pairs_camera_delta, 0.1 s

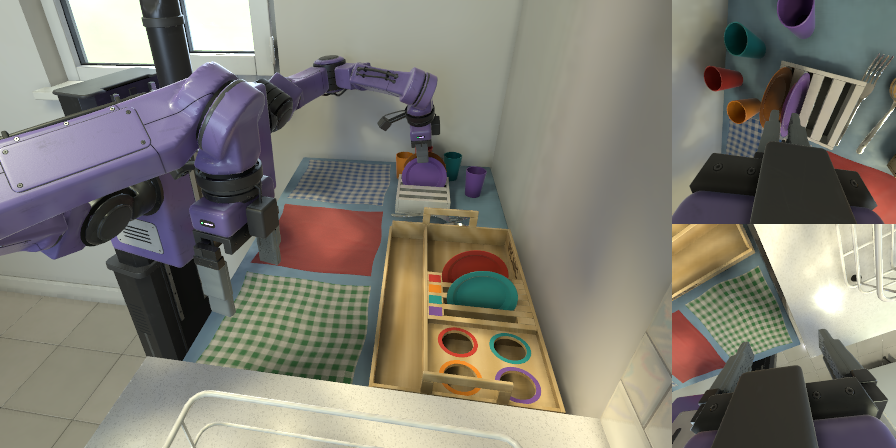R -110 66 529, 2 84 54, -40 50 -77, 94. L 228 -182 1118, 21 59 78, -10 81 -58, 16. Base. Camera 1405, -2 -84 -54

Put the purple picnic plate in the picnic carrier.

R: position x=+0 y=+0 z=+0 | L: position x=+0 y=+0 z=+0 rotation rx=+0.0 ry=+0.3 rz=-0.4 grip=-7 | base forward=+0 left=+0 turn_left=+0.0
